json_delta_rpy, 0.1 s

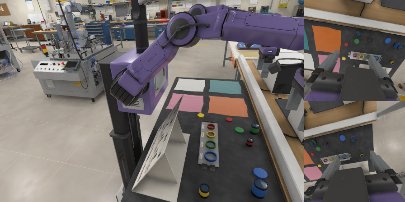R 611 -270 1191, 0 0 -100, 0 -100 0, 94. L 601 161 1162, 0 0 -100, 0 -100 0, 94. Base. Camera 369 -780 1502, -31 81 -50, 95 31 -7

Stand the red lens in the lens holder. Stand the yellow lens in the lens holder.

{"right": {"position": {"x": -8.4, "y": -1.6, "z": -6.3}}, "left": {"position": {"x": -0.4, "y": -3.7, "z": -6.3}}}
